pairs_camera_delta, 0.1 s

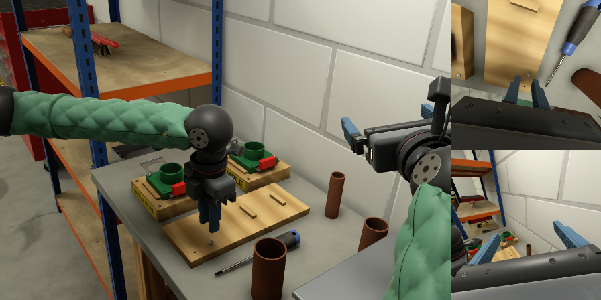R 246 -47 624, 1 -41 91, 98 -16 -8, 110. L -32 145 830, -2 88 48, 60 39 -70, 24. Base. Camera 599, 2 -88 -48

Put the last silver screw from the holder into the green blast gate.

R: position x=+0 y=+0 z=+0 rotation rx=+0.0 ry=+0.0 rz=-0.1 | L: position x=+4 y=+15 z=+2 rotation rx=+0.5 ry=-24.4 rz=-13.1 | base forward=+0 left=+0 turn_left=+0.0
